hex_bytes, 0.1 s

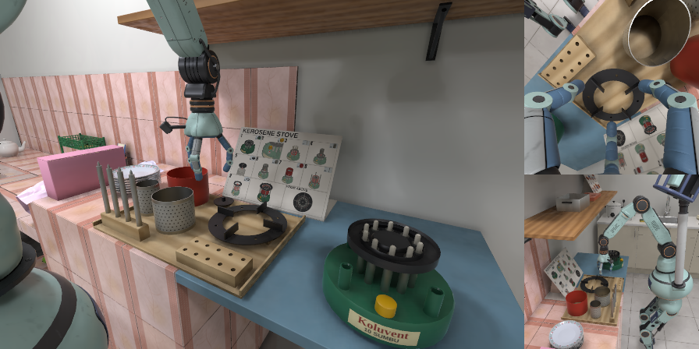R -147 198 632, 0 100 0, 15 0 99, 88, tips 0 -52 146, 45 26 147, -45 26 146. Base. Camera 406, 0 32 95, 100 -1 0

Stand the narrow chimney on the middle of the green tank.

9218788087FA7FB81B62B800800800800800800800800800800800800
